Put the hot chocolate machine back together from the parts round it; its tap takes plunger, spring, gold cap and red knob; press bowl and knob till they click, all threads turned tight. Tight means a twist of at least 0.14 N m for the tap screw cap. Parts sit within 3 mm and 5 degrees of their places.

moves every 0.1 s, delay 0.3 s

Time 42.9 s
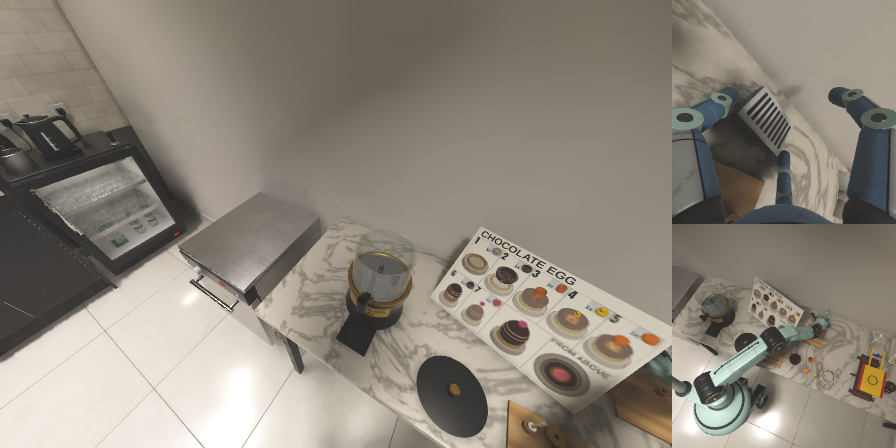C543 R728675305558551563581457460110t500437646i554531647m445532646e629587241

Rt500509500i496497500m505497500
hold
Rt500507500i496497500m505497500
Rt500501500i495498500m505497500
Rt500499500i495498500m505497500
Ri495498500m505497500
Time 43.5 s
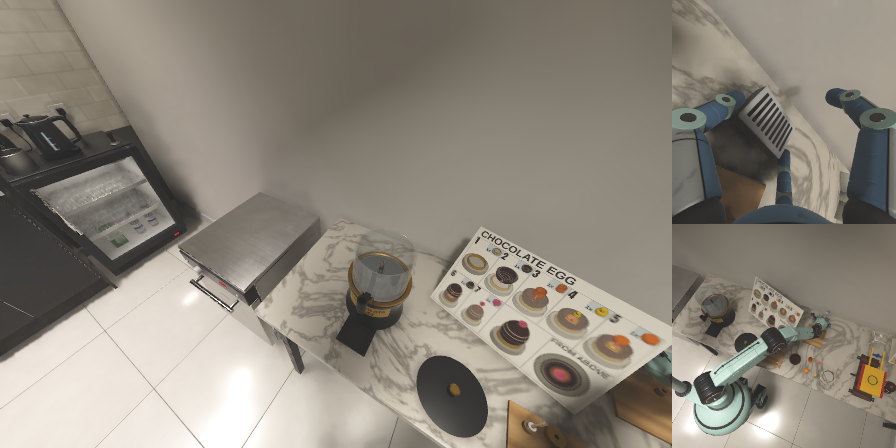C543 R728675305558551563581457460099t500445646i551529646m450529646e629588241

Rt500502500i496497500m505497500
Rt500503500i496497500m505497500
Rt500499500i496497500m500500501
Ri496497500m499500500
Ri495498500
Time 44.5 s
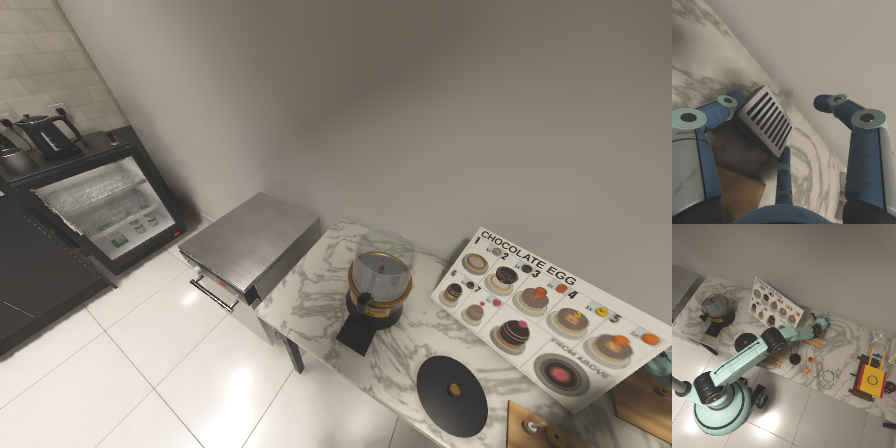C543 R728675305558551563581457460088t500443646i539523646m454527646e629588241

Ri496498500
Ri496498500
Ri496498500
Ri496498500
Ri496498500
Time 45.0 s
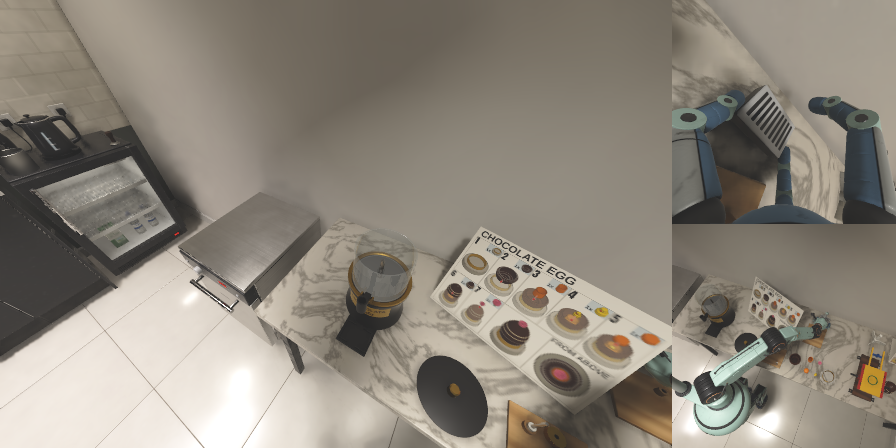C543 R728675305558551563581457460083t500443646i534519647m454527646e629588241

Ri496497500
Ri496497500
Ri496498500
Ri496498500
Ri496498500
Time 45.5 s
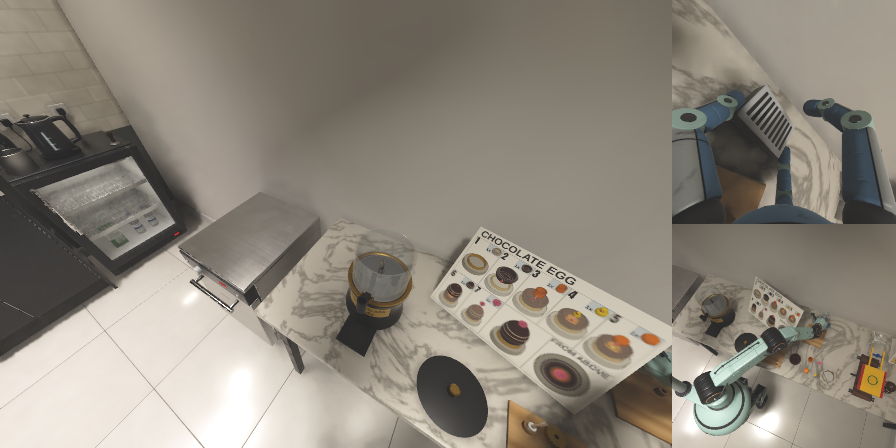C543 R728675305558551563581457460080t500443646i529516647m454527646e629588241

Ri496498500
Ri496498500
Ri496498500
Ri496498500
Ri496497500
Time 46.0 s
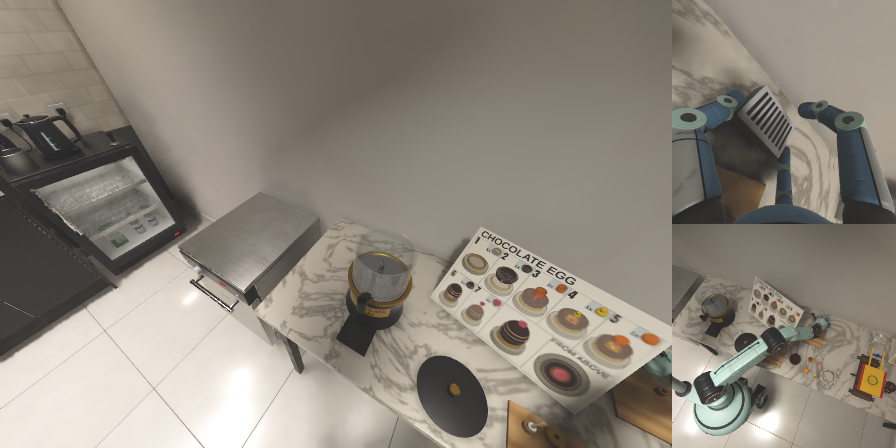C543 R728675305558551563581457460075t500443646i523513647m454527646e629588241

Ri496497500
Ri496497500
Ri496498500
Ri495498500
Ri495498500
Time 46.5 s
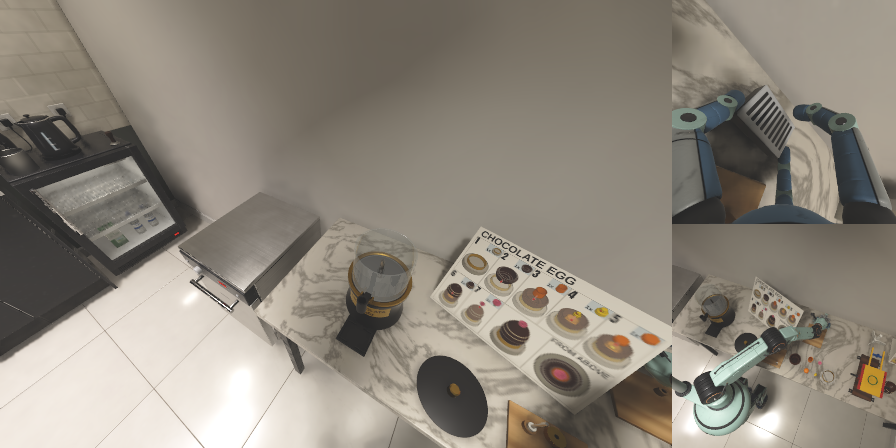C543 R728675305558551563581457460071t500443646i517509647m454527646e629588241

Ri495497500
Ri495497500
Ri495497500
Ri495497500
Ri495497500
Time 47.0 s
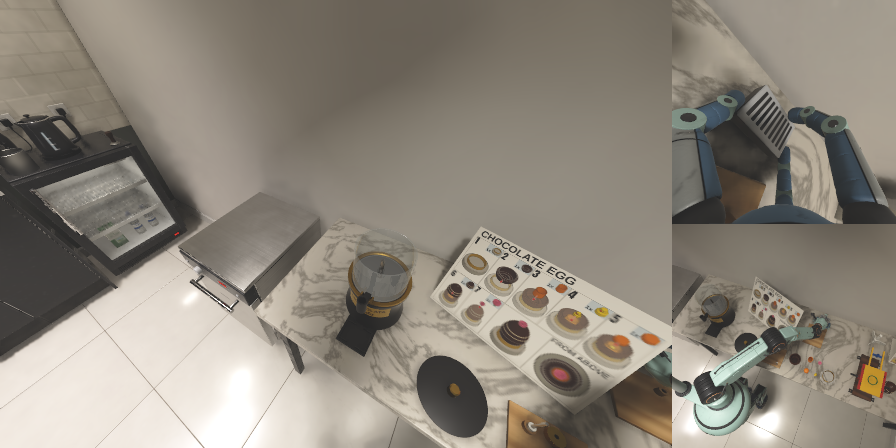C543 R728675305558551563581457460066t500443646i511507647m454527646e629588241

Rt500504500i497498498m503498500
Rt500510500i492495495m511494500
Rt500506500i498499500m505497500
Ri496497498m506496500
Rt500509499i492495495m510490498
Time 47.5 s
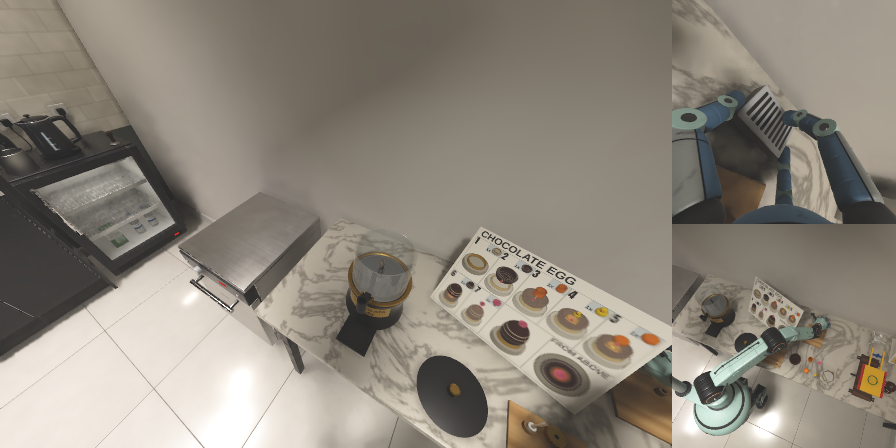C543 R728675305558551563581457460058t500445646i504502645m455526646e629588241

Rt500515499i487492490m517486497
Ri489494492
Rt500516499i492496495m516485497
Ri497498499m514483497
Ri498499500m513482497
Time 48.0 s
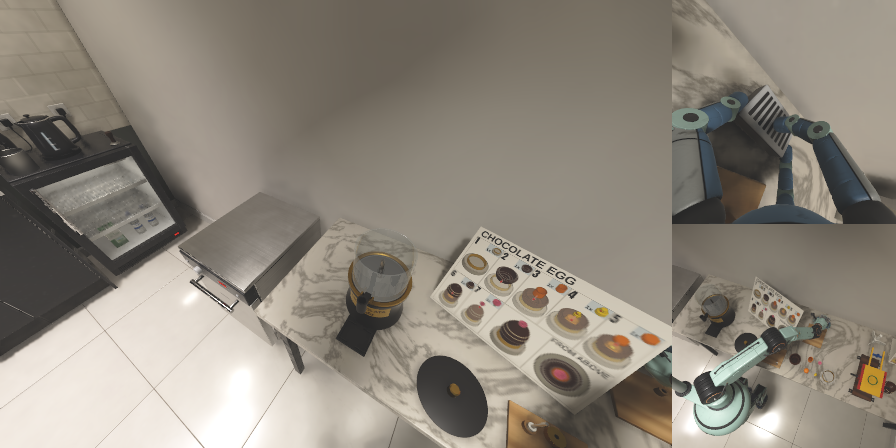C543 R728675305558551563581457460058t500448646i492495638m460529646e629588241

R500498500
R500491500m513481496
R500480500
R498466499
R496454498i499500499m513480496
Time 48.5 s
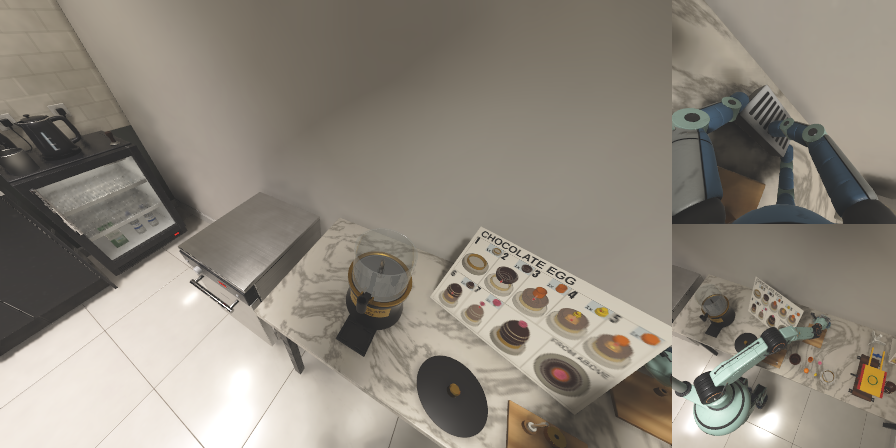C543 R728675305558551563581457460060t500448647i490494637m459528646e629588241

R494447498500501500500
R492444497501503499500
R491442497502504499500
R490441497502504498500i500501500m513480496
R490442497503504498500
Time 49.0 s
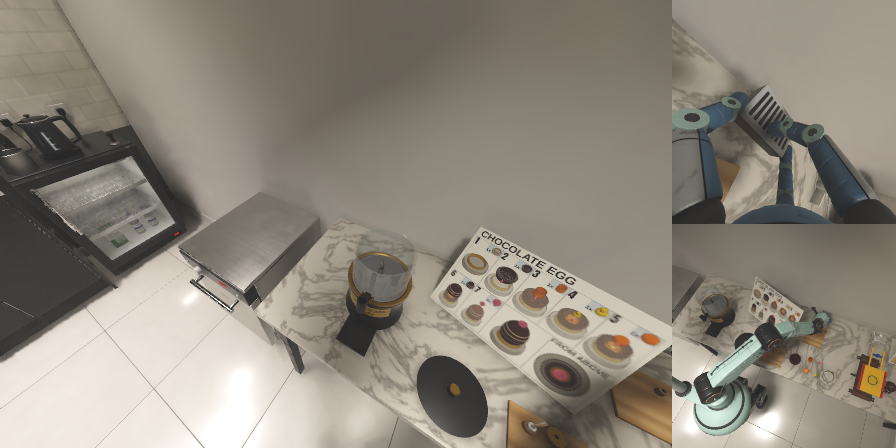C543 R726652304559551563580457459061t500448647i489494637m458527646e625572240

R488442497503505498500i499500500
R483446496503505497500
R475448497503505497500
R465456497502505497500
R455465498501503498500i501500500m513480496
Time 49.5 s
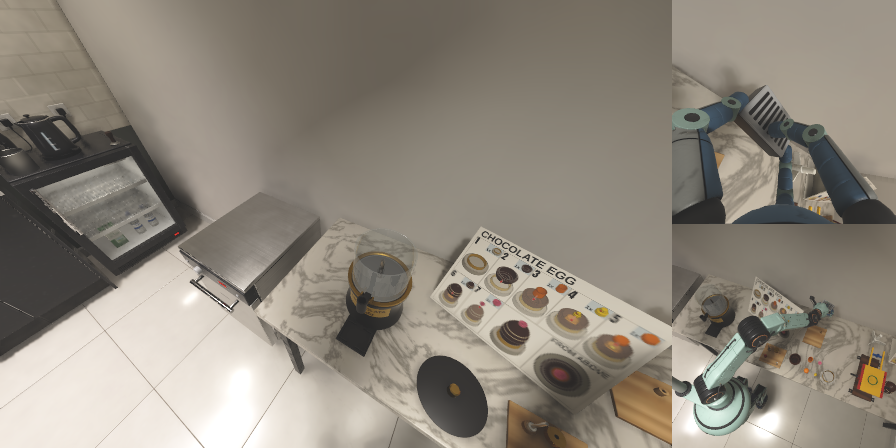C543 R719617302567544559574456449061t500447647i489494637m458527646e608544236

R448476499501502498500
R443486500501501498500
R442494501500499499500
R440498501
R441501501499499500500
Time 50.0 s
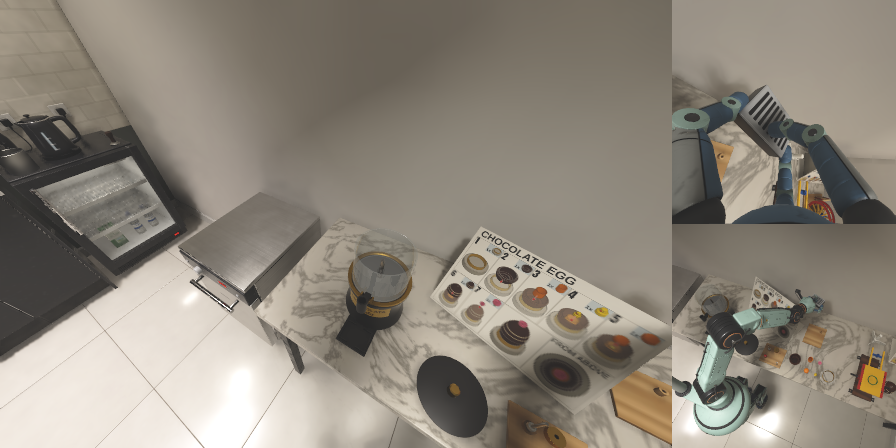C543 R694600301573539557569454443061t500447647i489494637m457527646e586525231

R441504501498500500500
R441507502498502501500
R442509503498503501500
R442512504497505501500
R442515504497506502500
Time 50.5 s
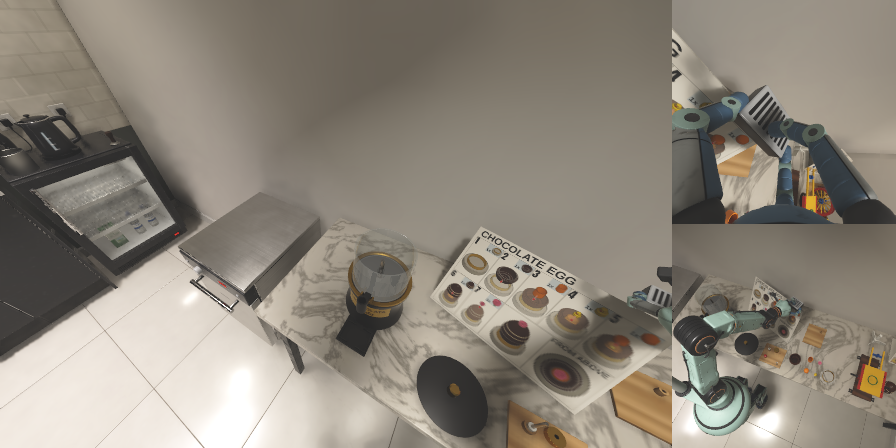C543 R661601301573540555568453444061t500447647i489494637m457527646e567516226

R442517504497507502500
R443518503497508502500
R444519503498508502500
R444519504499508501500
R444519504499507500500
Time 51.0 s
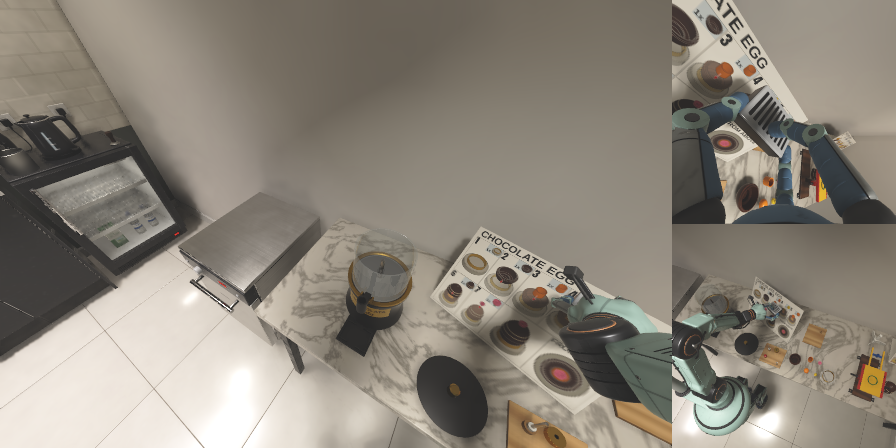C543 R633608302577544546563452439061t500447647i489494637m457526646e559514224

R444518504499505500500
R443518504
R443518504500500499500
R443519503500497499500
R444519503500494499500
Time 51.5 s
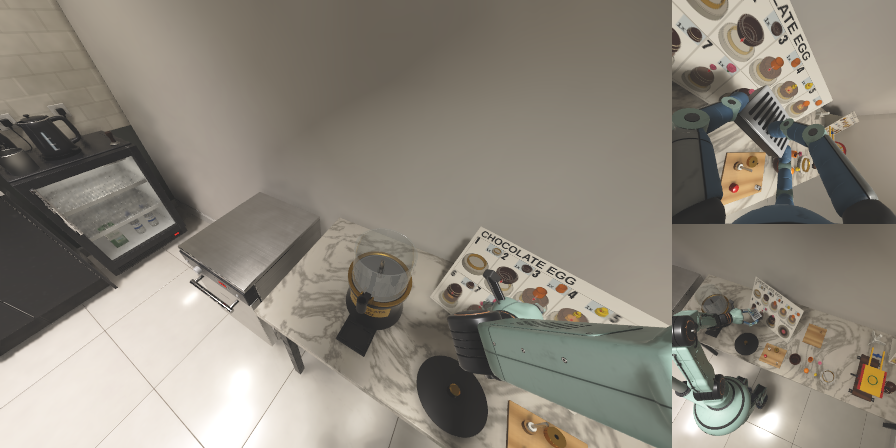C543 R602618303582546535556451433061t500447647i489494637m457526646e554516233

R444520503500491499500
R445520503500488499500
R444521501501485500500
R445522500501484500500
R446525498500483500500
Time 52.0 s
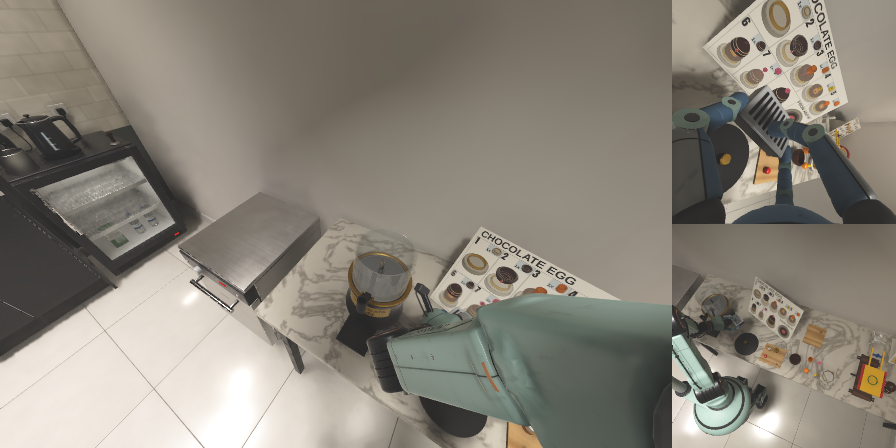C543 R568629304578544545563449441061t500447647i489494637m457526646e539523247

R447527497500483500500
R449531500501484500500
R452535503500485501500
R456536508500488501500
R460534512500491501500
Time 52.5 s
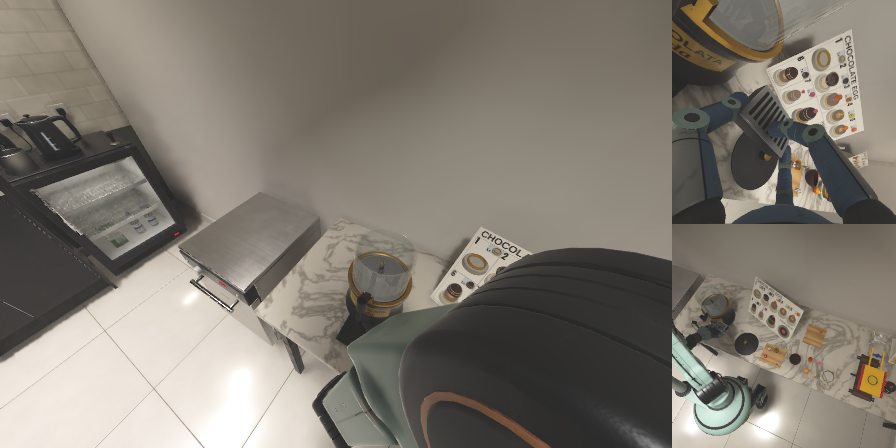C543 R542641304564543564576449459061t500447647i489494637m457526646e524529253

R467530514500493501500
R475524514
R481519514500498500500
R486515514
R492511514
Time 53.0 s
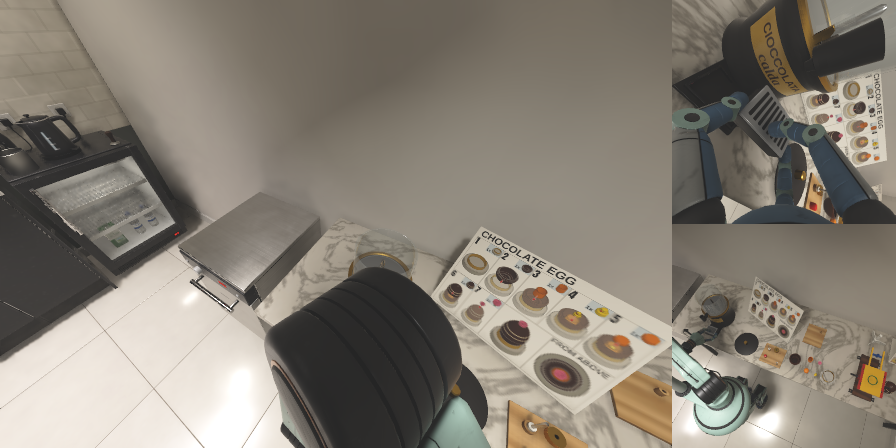C543 R519660310551543574582449473061t500447647i489494637m457526646e503548263

R497506513
R500502508
R500500503
R500500500
hold
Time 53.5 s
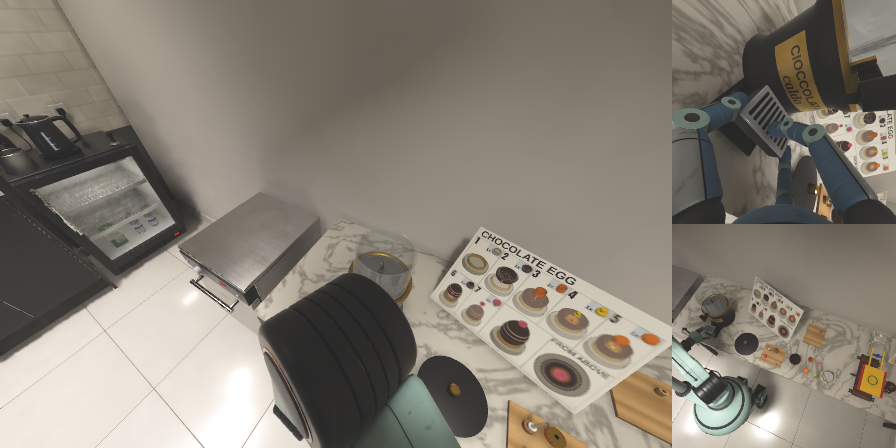C543 R515665317551543575582449474061t500447647i489494637m457526646e501553266

hold
R500506501501500500500
R500512503502500500500
R500514504502500499500
R501513503502501499500
R501512501
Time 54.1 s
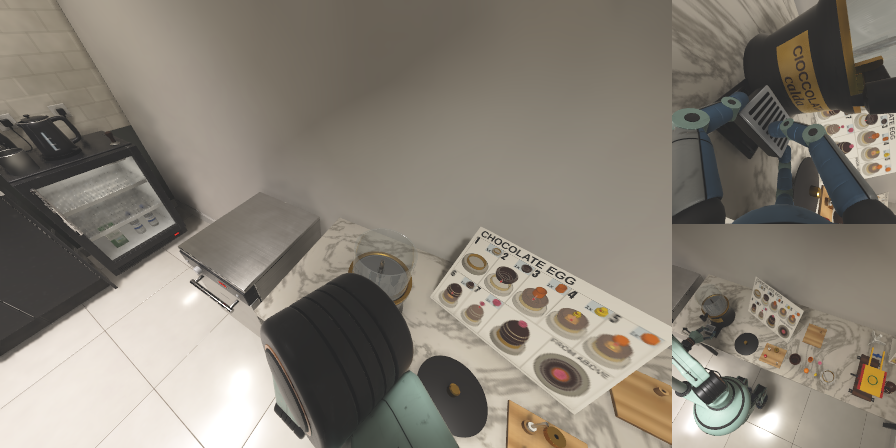C543 R515668318551542575582449473061t500447647i489494637m457526646e500556268

R500509500
R498506500
R497502500
R497500499
R498500499
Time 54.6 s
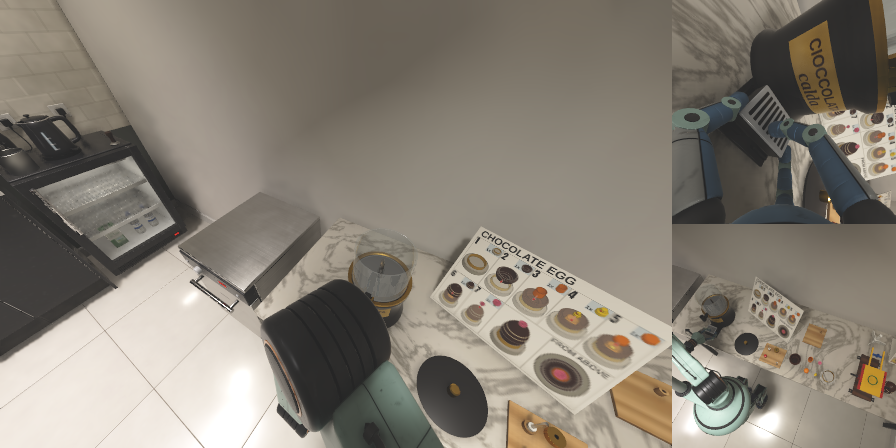C543 R515673319552540576581449471061t500447647i489494637m457526646e498562271

R499501500500500502500
R501502501499500503500
R502502501498500504500
R502502500498500504500
R502501500499500504500
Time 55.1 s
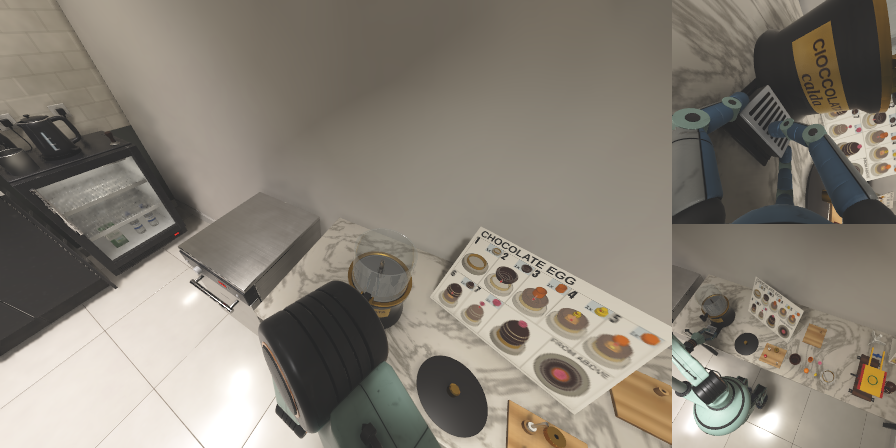C543 R514674319551541575582450472061t500448647i489494637m457527646e498562271

R502501501499500504500
R502502501498500504500
R502502501498500503500
hold
hold
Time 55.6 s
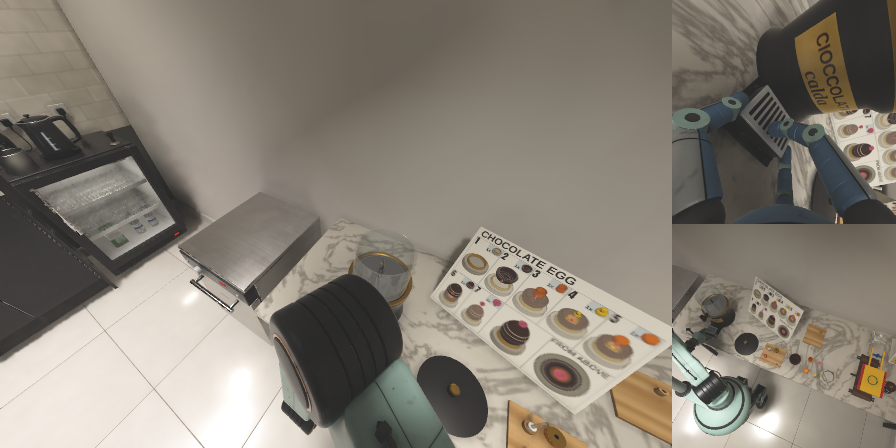C543 R515674319548547575585455473061t500448647i489494637m457527646e501560271

R501501500500500500500t500511499i499500500m513489499
Rt500504500i499500500m504495500
Rt500499500i501501500m499500500
Rt500496500i503502500m497501500
Rt500495500i505503501m495502500
R500500500t500484500i530517507m485507500
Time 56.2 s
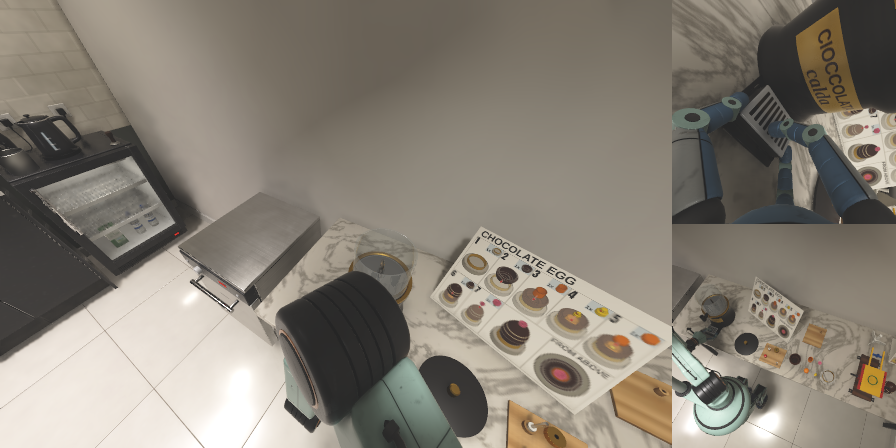C543 R516675319546549574587458474063t500446647i489494637m456528646e502559271

Ri542524509m487505500
Rt500494500i550528508m494502500
Rt500504500i537521504m503497500
Rt500509500m507495500
R499499499t500510500i510506500m507495500
R496495494
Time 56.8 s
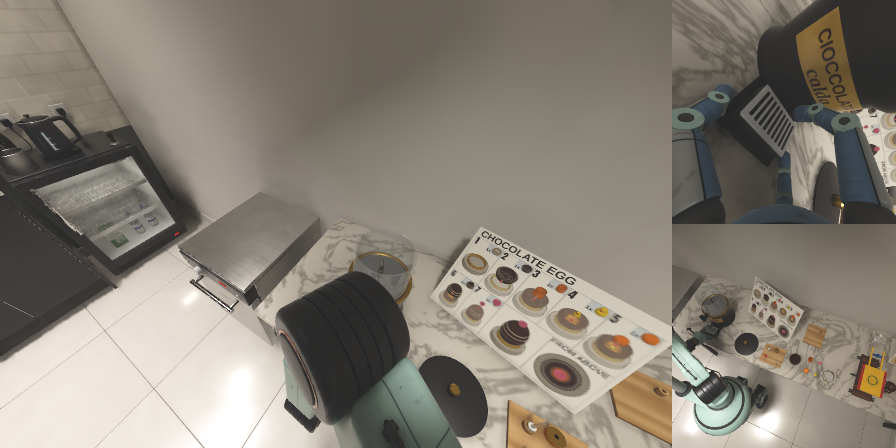C543 R516675319547549574586457474093t500431647i526515646m443533647e502559271

R493490487t500509500i495497500m504498500
R494485478t500512500i491494500m510494500
R501482473m510494500
R523483482t500495500i490494500m510494500
R545486495i489494500m510494500
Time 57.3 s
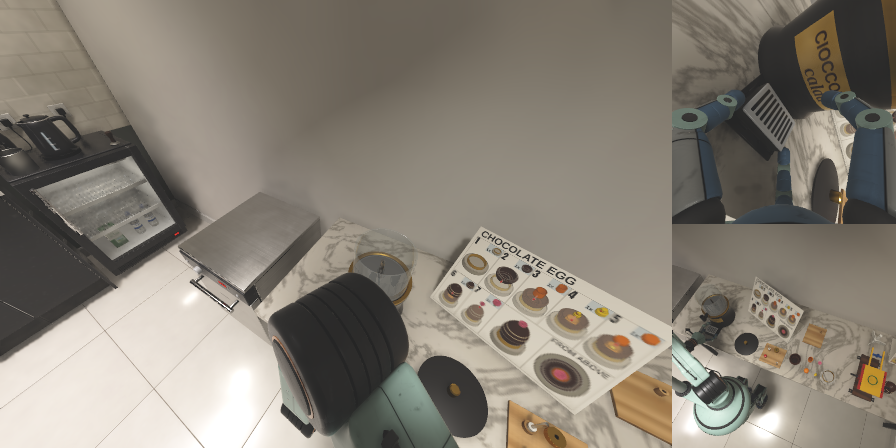C543 R514672315546549574587457474092t500446647i545526647m452528647e500555267

R555491503i489494500m511494500
R557494505500501500500i489494499m511494500
R557496505498504502500i494497500m510494500
R556497505496506505500i495498500m505497500
R556497505494506507500t500502500i499499500m501500500
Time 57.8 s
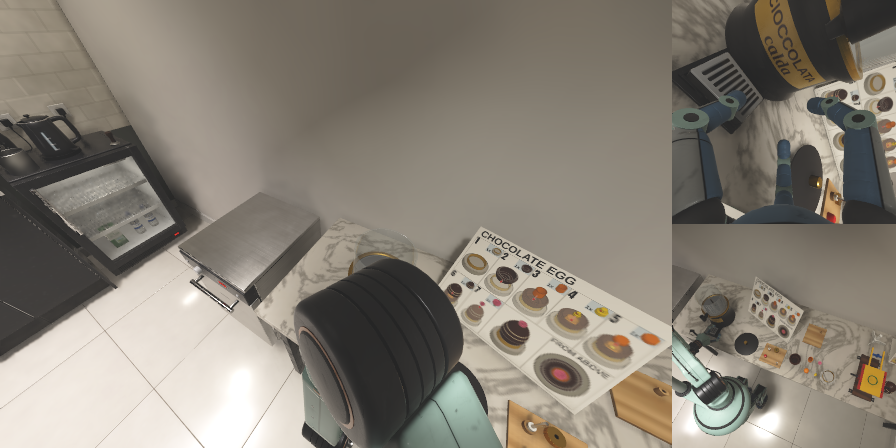C543 R533665309546549574587457474070t500443647i530517647m467519647e516548270

R556497505494505508500t500507500i494496498m505498498
R555492505495503508500t500506500i499499500m502499500
R555486505496501508500t500512500
R552477504497499506500t500512500
R547469504498496504500t500512500i501501500
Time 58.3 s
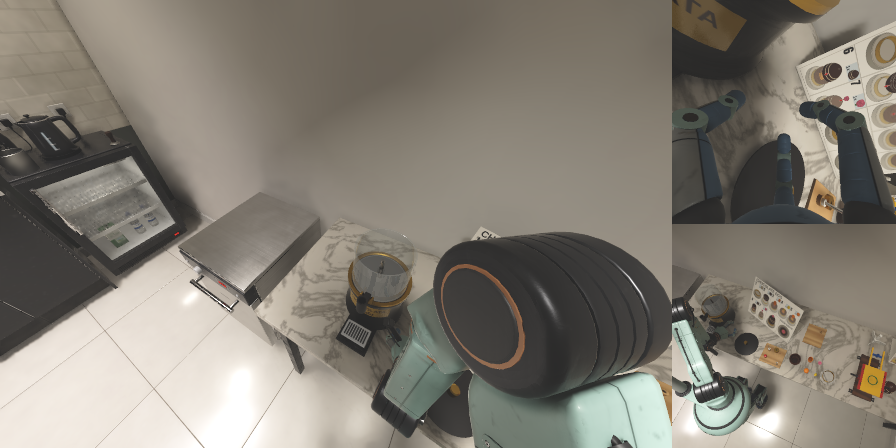C543 R561663312547559566588464470059t500445647i524514647m474515647e540540269

R540462504500494501500t500513500
R535455503501493498500t500513500
R530451503502493495500t500504499i495497498m505497498
R526450503503495494500t500507497i489494495m511493495
R523451502502497496500t500503500i501500500m499500500
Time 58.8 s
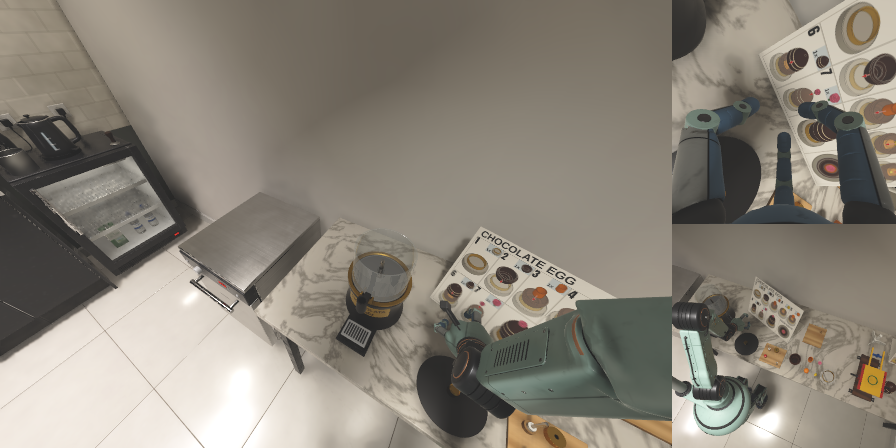C543 R588650314538566565592471475046t500462647i524514647m476514647e561525249

R522453502501499498500
R519460502i507504503
R516468502
R511477502
R507486501
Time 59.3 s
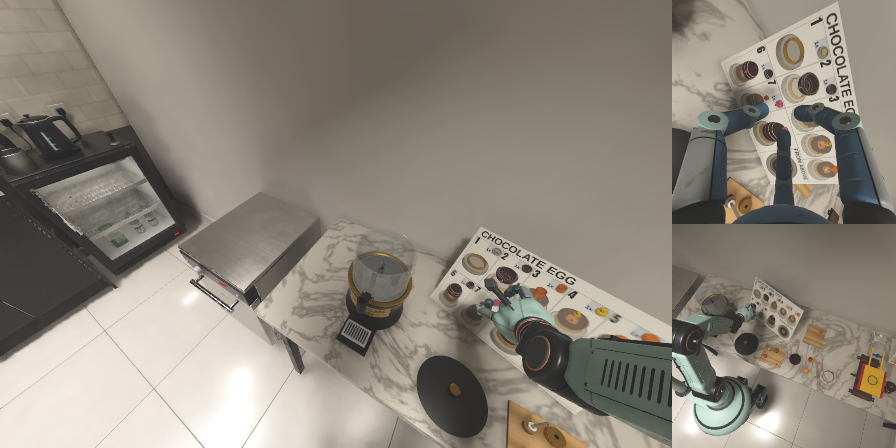C543 R602622315537561570592464482035t500472646i521512645m479512645e558514225

R504493501
hold
hold
hold
hold
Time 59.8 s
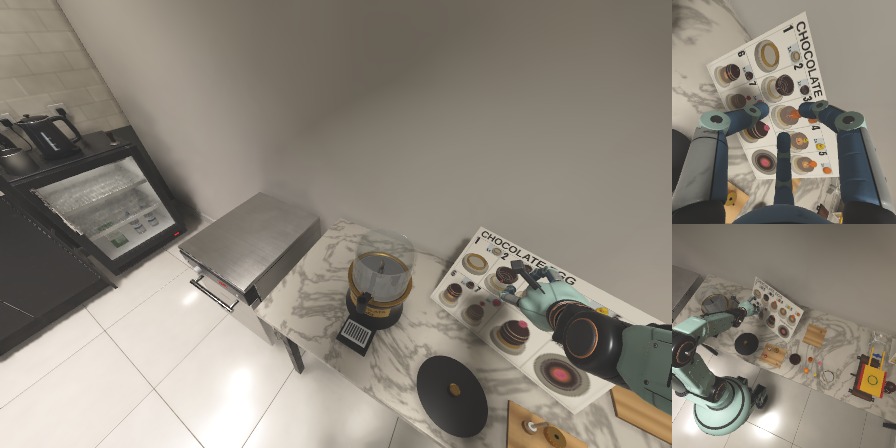C543 R608611316537561570592464482040t500472647i524514647m476514646e555512217

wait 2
B500497500
B500494500
B501492500
B501490500
B501487500
B501485500
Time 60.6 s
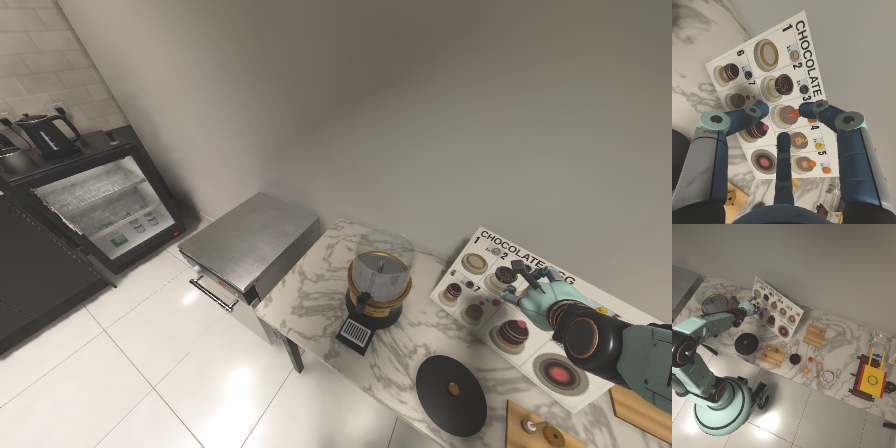C543 R608611316538561570592464482040t500472647i524514647m476514646e555512217

B501483500
B501481500
B501479500
B501478500
B501475500
